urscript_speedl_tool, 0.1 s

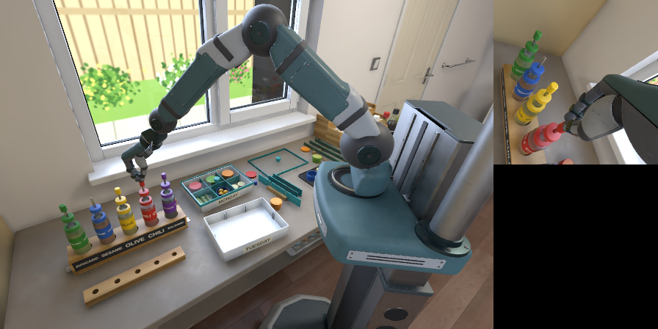R -343 475 676, -1 100 0, -97 -1 26, 0, tips 15 39 124, 21 52 125, 4 49 124. Base. Camera 1518, 1 53 85, 100 -2 0

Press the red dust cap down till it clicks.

speedl(in_tool([0.000, -0.004, 0.037, 0.00, 0.00, 0.00]), a=5)
rq_move(255)
set_thumb([0.000, -0.011, 0.000])
set_index([0.000, 0.000, 0.000])
set_middle([0.000, 0.000, 0.000])
set_base([0.000, 0.000, 0.00])
